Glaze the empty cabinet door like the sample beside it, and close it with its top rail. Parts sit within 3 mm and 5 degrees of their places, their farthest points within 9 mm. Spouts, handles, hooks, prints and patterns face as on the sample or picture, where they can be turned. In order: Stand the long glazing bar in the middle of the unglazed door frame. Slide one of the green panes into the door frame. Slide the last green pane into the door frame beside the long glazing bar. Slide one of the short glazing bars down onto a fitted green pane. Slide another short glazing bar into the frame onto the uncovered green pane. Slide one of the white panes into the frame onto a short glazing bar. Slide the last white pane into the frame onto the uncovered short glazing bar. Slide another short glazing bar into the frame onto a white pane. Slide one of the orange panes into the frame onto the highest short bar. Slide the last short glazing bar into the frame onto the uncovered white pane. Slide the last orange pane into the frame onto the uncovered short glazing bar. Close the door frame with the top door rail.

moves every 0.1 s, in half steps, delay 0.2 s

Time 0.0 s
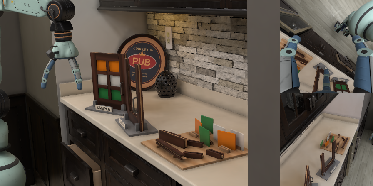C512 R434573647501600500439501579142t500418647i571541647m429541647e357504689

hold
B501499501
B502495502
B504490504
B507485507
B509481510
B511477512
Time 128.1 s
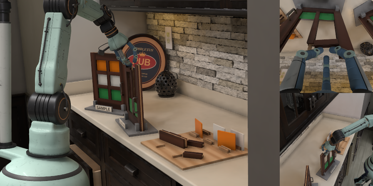C512 R486577771547587514516476596020t500482646i516508647m484509647e428508682

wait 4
R501502502
R503506503
R503512503i499502500
R502518500
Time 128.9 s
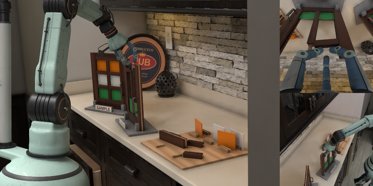C512 R486577771548587514517475595020t500482646i516508647m484509647e428508682

R502522500
R501524502i500503500
R501518502t500499501
Ri503503502
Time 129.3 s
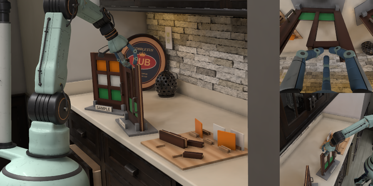C512 R486579771548587515517475595018t500483646i514508646m484509647e428508682

Rt500498501i503504502
Ri504504503
Ri505504503
hold
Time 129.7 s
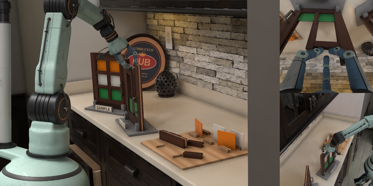C512 R486581771548587515517475595017t500483646i513508645m484509647e428508682

Ri506505503
R503524503
R503556503t500498501i507505503
R501578502498502500500
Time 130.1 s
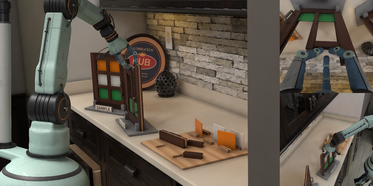C512 R486581771548587515517475595018t500482646i513508646m484509647e428508682

R501586502498504500500i507506503
R501586502t500497501i507506503
R501588502500502500500i507506503
R501578502i508506503
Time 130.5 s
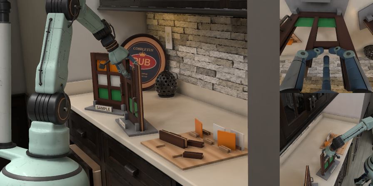C512 R486594771548586514518475595018t500483646i514508646m484509647e429510686

R501562502500502502500t500496502
R501546502
R501538502500502500500t500496502i508507503
R501526502t500496501
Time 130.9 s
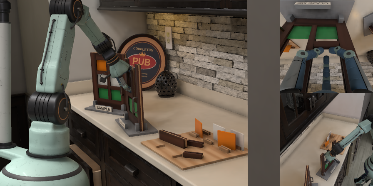C512 R486608771548587514519475595018t500483646i515508646m484509647e431512691

R501516502
R501508502
R503500503
R503496505i508507504
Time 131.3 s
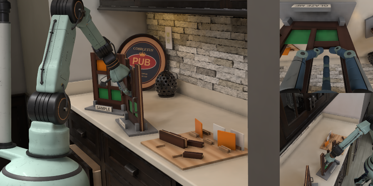C512 R486612771548586514519474595019t500482646i515508646m484509647e432513693

hold
Rt500500501i505508503
Rt500501500i504508502
R501500504i503508502
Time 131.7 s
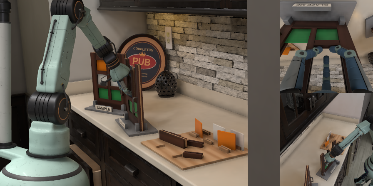C512 R486611771548587513519475595023t500479648i518508648m484509647e432513693

R497488503t500502499
R493470503t500502499i502508502
R476466497i500507500
R451476489i498505500
R432488482i497499499
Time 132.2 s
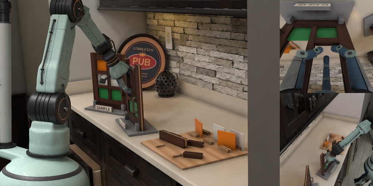C512 R485608771548587513519475595024t500481647i521512649m484509647e431512691

R425490478i496494498
R444494485i497494498
hold
R496500499i499498499
